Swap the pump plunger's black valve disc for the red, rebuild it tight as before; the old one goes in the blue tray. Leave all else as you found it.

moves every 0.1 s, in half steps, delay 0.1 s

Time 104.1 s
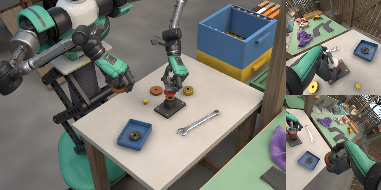C540 R466709511500600501594500466050t515513625i524578625m506578626r490543556l478542551e367699517 L509758561463590477444498583022t517479607i517428608m506455563r490457556l478459551e529693675

L500514500
L500506503
hold
hold
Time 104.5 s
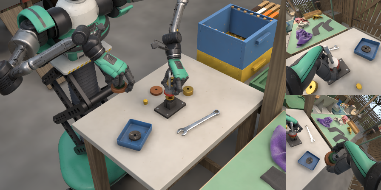C540 R466708511500600501594500466050t515513625i524578625m506578626r490543556l478542551e367699517 L509761561464590477444499583022t517479607i517428608m506455563r490457556l478459551e529695674

L500502500500500500500
hold
Lt500488497i502511497
Lt501490500i501506503
Lt501499511i499492514m500501503r500500501
Lt499515517i497473516m500501506r500503503l500501501
Lt497527514i498467512m500502508r500501505l501502505
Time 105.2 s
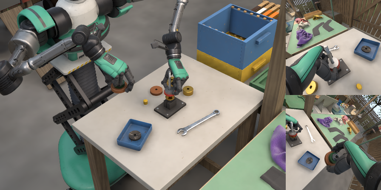C540 R466708511500600501594500466050t515513625i524578625m506578626r490543556l478542551e367699517 L510760561464590476443499582022t517479610i517429612m506455563r490457556l478459551e529695674

L497520500t498530507m500501508r500501506l501503505
Lm500500506r500501504l501501506
Li501497500m500500502r500500502l500500504
Lt500503499m500499503r500500502
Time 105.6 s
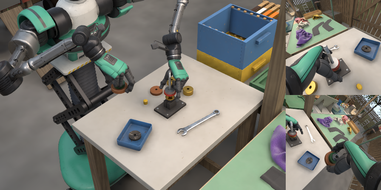C540 R466709511500600501594500466050t515513625i524578625m506578626r490543556l478542551e367699517 L510761561464590477444499583067t515509624i515396624m506457572r490459562l479461556e529695674

Li500499500r500500502l500500502
Lm500499503r500500502
L504498501t500494501i500502501m500500502r500500502
L517486511t500488501i500508501m500500501
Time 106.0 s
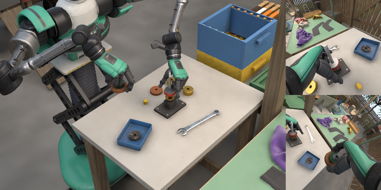C540 R466708511500600501594500466050t515513625i524578625m506578626r490543556l478542551e367699517 L509761561464590477444499583071t515512623i515394624m507457574r490460564l479461559e529695674

L534474526500502500500t500484501i500511502
L546474547500510500500t500487500i500512501
L549486567500520500500t500495500i500513500
L529502581500536500500t500497500i500507500
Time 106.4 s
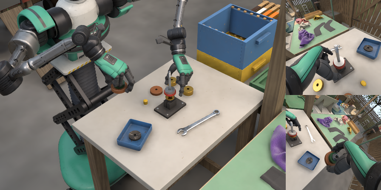C540 R466709511500600501594500466050t515513625i524578625m506578626r490543556l478542551e367699517 L516757567463590478446499584050t516496624i515405626m506457575r490459566l479461560e528694681

L504516586500550500500t500491500i500505500m500500499l500500499
L488524588500558500500t500496500l501500500
L484526589500560500500t500494500i500506500l500500499
L482526590500562500500t500502500i500501500l500500501
